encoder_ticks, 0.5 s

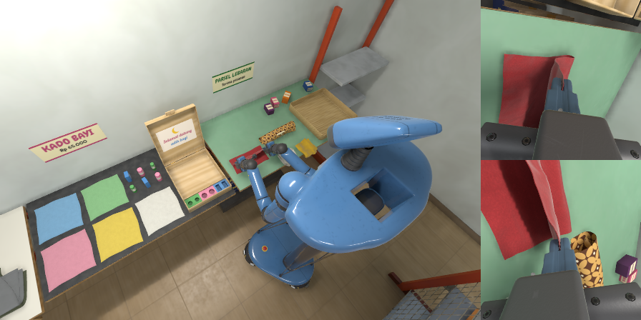R joints -16 4 102 -11 -67 -73, 585 -115 931, 64 0 -77, 77 0 64, 2. L joints -14 3 102 -9 -66 104, 587 126 931, 64 0 -77, 77 0 64, 2. Torso joints 750. Base. Camera -116 648 2323, 43 -33 -84, -55 -83 5
1869,2088,3206,1921,1287,1215,2,1892,2086,3209,1942,1293,3235,2,750,0,0,2048

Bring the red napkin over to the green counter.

1855,2033,3202,1885,1396,1256,0,1884,2038,3198,1913,1403,3258,0,750,0,0,2048
